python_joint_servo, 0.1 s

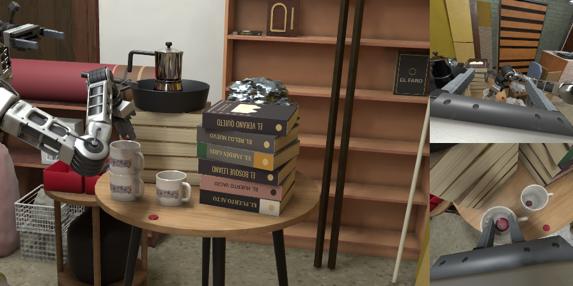R joints 49 42 -35 119 -129 102 38, 481 -204 207, 48 9 -87, 17 -98 0, 29. L joints 63 25 -24 141 -114 70 21, 326 -10 481, 41 -91 -7, -90 -39 -17, 110. Torso joints 388. Camera -440 -1627 652, 65 72 -27, 75 -66 3
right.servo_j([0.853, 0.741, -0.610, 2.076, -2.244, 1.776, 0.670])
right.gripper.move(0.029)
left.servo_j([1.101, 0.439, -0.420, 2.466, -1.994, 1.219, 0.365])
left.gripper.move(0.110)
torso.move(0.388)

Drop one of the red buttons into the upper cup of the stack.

right.servo_j([0.862, 0.743, -0.655, 2.089, -2.247, 1.756, 0.708])
right.gripper.move(0.019)
left.servo_j([1.104, 0.438, -0.420, 2.465, -1.993, 1.220, 0.365])
